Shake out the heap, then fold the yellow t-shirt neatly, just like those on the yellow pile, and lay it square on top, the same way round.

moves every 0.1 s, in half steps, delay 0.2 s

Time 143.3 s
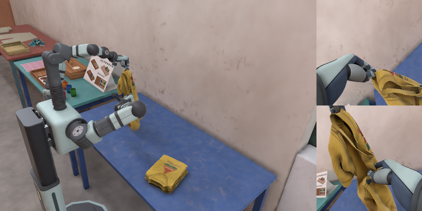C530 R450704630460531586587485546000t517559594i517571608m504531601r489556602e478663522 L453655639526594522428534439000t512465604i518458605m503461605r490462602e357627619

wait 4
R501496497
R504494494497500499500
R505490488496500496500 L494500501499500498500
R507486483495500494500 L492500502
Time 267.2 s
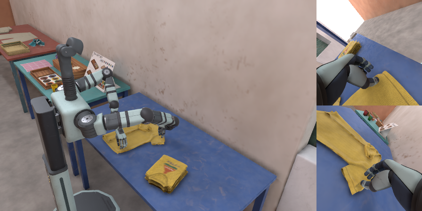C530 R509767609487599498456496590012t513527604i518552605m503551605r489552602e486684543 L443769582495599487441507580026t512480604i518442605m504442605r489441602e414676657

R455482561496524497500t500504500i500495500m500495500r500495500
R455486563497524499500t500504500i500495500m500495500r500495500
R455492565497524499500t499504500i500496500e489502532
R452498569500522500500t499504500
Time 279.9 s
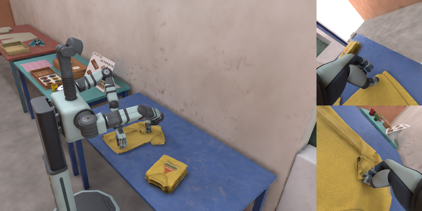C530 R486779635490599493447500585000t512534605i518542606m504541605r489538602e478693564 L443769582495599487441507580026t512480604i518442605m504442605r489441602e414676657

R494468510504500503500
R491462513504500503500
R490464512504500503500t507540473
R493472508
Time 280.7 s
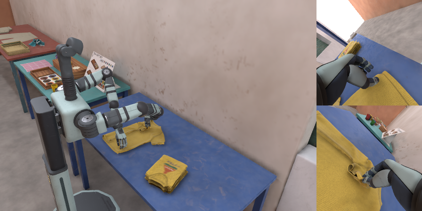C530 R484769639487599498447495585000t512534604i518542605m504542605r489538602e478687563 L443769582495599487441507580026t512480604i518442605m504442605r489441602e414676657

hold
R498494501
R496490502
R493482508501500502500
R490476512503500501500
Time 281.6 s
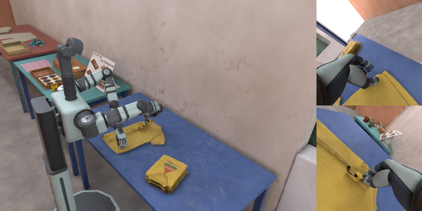C530 R482763642486599499447493585000t512534604i518542605m504542605r489538602e478685564 L443769582495599487441507580026t512480604i518442605m504442605r489441602e414676657

R480464532504500503500
R479466533
R478466536
R476466537497500499500
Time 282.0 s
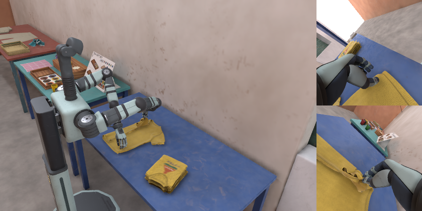C530 R478755649485599501447491584000t512534604i518542605m504542605r489538602e476682567 L443769582495599487441507580026t512480604i518442605m504442605r489441602e414676657

R475470539496500497500
R474474542496500496500
R474484542496500496500
R473492540496500497500
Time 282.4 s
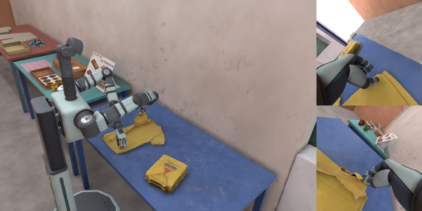C530 R474749658486599499447493584000t512534604i518542605m504542605r489538602e471681573 L443769582495599487441507580026t512480604i518442605m504442605r489441602e414676657

R472498539496500497500
R474498538496500496500
R478500531
R480500523496500497500
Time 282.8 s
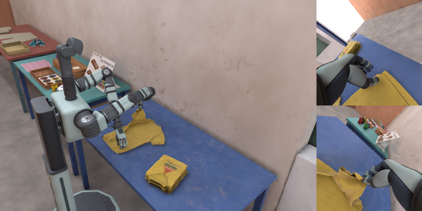C530 R469747667488599496447497584000t512534604i518542605m504542605r489538602e462684583 L443769582495599487441507580026t512480604i518442605m504442605r489441602e414676657

R486500512
R487498502
Re504512498
hold
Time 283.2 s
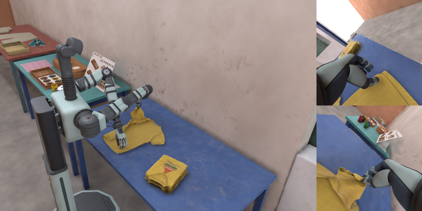C530 R465748673490599493447500585000t512535604i518542605m504542606r489538602e450696591 L443769583495599487441508580026t512480604i518442605m504442605r489441602e414676657

hold
hold
hold
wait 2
R496498493
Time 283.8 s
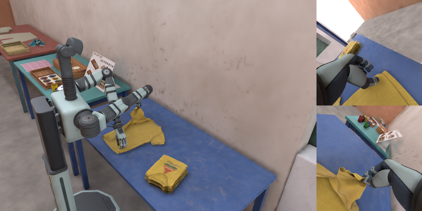C530 R465748673490599494447500585000t512535604i518542605m504542606r489538602e450697591 L443769583495599487441507580026t512480604i518442605m504442605r489441602e414676657

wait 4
R498496492e515484490
R501492488503500501500e529464481
R506488481504500503500e537456477
R508484476506500504500
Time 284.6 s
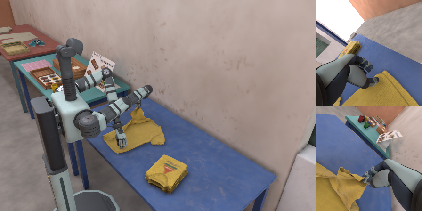C530 R465748673490599494446500584000t512535604i518542605m504542606r489538602e452695591 L443769583495599487441508580026t512480604i518442605m504442605r489441602e413676657

R511484472507500505500
R515480468510500506500
R519488461513500507500
R526496458515500508500
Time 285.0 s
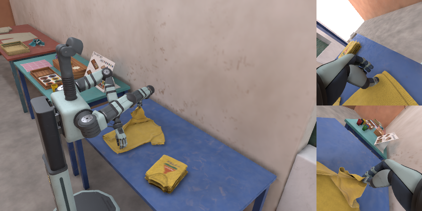C530 R468745668487599498447494584000t512535604i518542605m504542606r489538602e460685584 L443769582495599487441507580026t512480604i518442605m504442605r489441602e414676657

R527506455516500510500
R527512455517500512500
R528518457517500512500
R526520458517500512500
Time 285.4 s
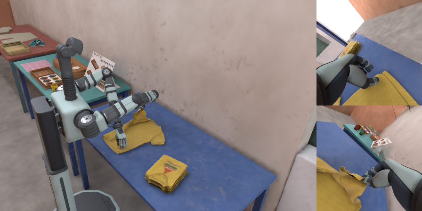C530 R473744660480598510448481583000t512535604i518542605m504542606r489538602e470680574 L443769582495599487441507580026t512480604i518442605m504442605r489441602e414676657

R524524459517500512500
R523530461516500510500
R522534464516500510500
R520538465516498510500
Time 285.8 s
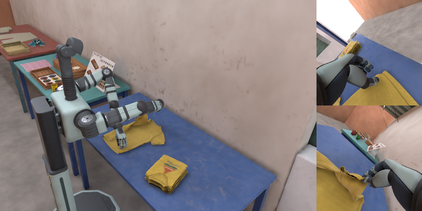C530 R479749652472593522450466580000t512535604i518542605m504542606r489538602e478685563 L443769582495599487441507580026t512480604i518442605m504442605r489441602e414676657

R520542468516498510500
R519542470516500510500
R517544471514500511500
R512546476514500511500
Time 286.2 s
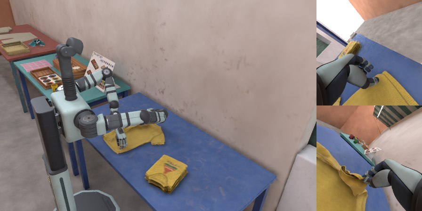C530 R484758645465588533453453575000t512535604i518542605m504542606r489538602e482696557 L443769582495599487441507580026t512480604i518442605m504442605r489441602e414676657

R512548478516500510500
R509548482515500508500
R506544486510500506500
R502538490507500505500
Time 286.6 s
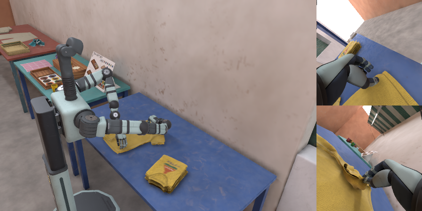C530 R488768641459581543457442569000t511535604i518542605m504542606r489538602e480713555 L443769582495599487441507580026t512480604i518442605m504442605r489441602e414676657

R499530494
R497522495504500503500
R496512496
R494506496503500501500
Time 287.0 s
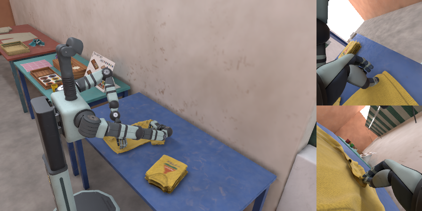C530 R489776639456577547459437566000t511535604i518542605m504542606r489538602e471726560 L443769582495599487441507580026t512480604i518442605m504442605r489441602e414676657

hold
hold
hold
hold
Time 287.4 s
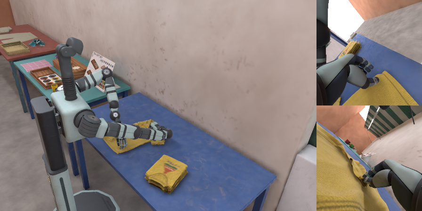C530 R489778639455576548459435564000t511535604i518542605m504542606r489538602e468727564 L443769582495599487441507580026t512480604i518442605m504442605r489441602e414676657

Rt507539474i497476486
Rt505530483i498483491m500491494r500504500
Rt503509495i499499498m500502498r499509500
Rt502493500i500512501m501509500r500511500
Rt502490500i500511500m502510500r500511500
Rt502489501i500509499m502509500r501507500
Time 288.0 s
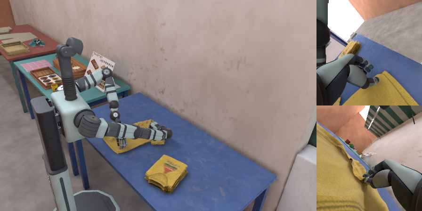C530 R489778639456576548459435565000t511535604i518544605m502544605r489544602e468727564 L443769582495599487441507580026t512480604i518442605m504442605r489441602e414676657

Rt500494501i500503500m501504500
Rt500499500i500500501m500501500
Ri500499500m499499500
Rt500501500
hold
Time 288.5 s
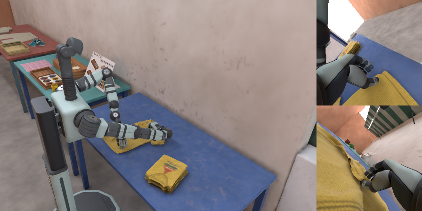C530 R489778639456576548459435565015t513526604i518553606m503553605r490553602e468727564 L443769582495599487441507580026t512480604i518442605m504442605r489441602e414676657

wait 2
R496494496499500498500 L496498502
R497490495496500497500e517492480 L495496507
R499482494496500496500 L489492514
R500474491494500496500 L486490521500498500500
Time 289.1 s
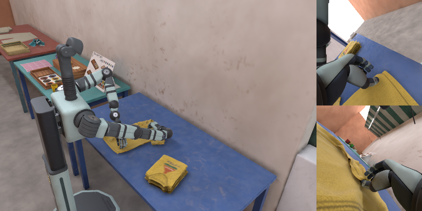C530 R489778639456576547459436565014t513526604i518553605m503553605r490553602e468727563 L443769583495599487441507580026t512480604i518442605m504442605r489441602e413676657

R500470487491500496500 L480488528500496500500
R501466484489500492500 L478484536501496502500
R503466476489502492500 L478480545501496502500
R507466465487504493500 L475480553503496501500
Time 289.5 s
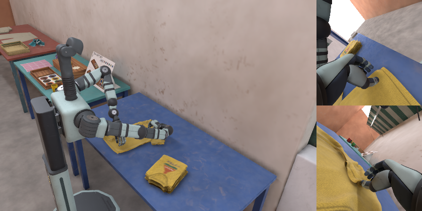C530 R490773637459581543457442569014t513526604i518553605m503553605r490553602e476721556 L440767588495599487439507579026t512480604i518442605m504442605r489441602e410673661

R507466447487504493500 L474480560503494501500e445482541
R506464432487506493500 L473480567502492504500
R502466420485506492500 L474480573502494504500
R498468416485506492500 L475482580503494501500
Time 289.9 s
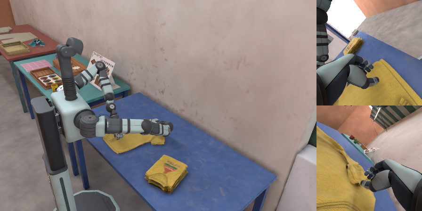C530 R492766628465586536456451575014t513526604i518553605m503553605r490553602e485705546 L435763600495599488436506577026t512480604i518442605m504442605r489441602e400668669

R491474415485504492500 L479484587503492501500
R483478421485504492500 L482486594501492502500
R473484437485506492500e489426474 L489488598503494501500
R464492451486506494500 L495488597504494503500
